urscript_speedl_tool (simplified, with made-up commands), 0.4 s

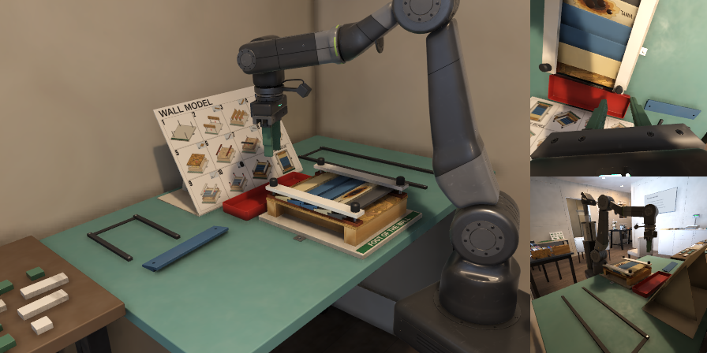R -1 360 1123, 0 100 0, -36 0 -93, 40. Base. Camera 534, -2 36 93, 100 5 0

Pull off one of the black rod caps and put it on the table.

speedl(in_tool([-0.001, 0.000, 0.166, 0.00, 0.00, 0.00]), a=5)
rq_move(162)
set_base([0.000, 0.000, 0.000])
